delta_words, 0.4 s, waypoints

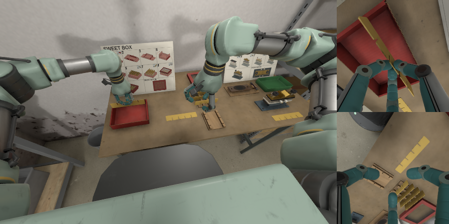R 133 355 312, -4 100 -1, -30 0 95, 53, tips 0 -34 135, 30 17 136, -30 17 136. L -228 472 417, 0 100 -1, -19 1 98, 2, tips 0 10 147, 8 -5 147, -7 -5 147. Base. Head -10 53. Camera 1396, 0 80 59, 100 0 0

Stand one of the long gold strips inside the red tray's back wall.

R right 5 up 1 near 1 tipaway 1 ccw 2 tipright 2 open 1t500500500i500500500m500500500 L right 0 tipaway 0 close 2t500497499i499502499m502502499 B500500500
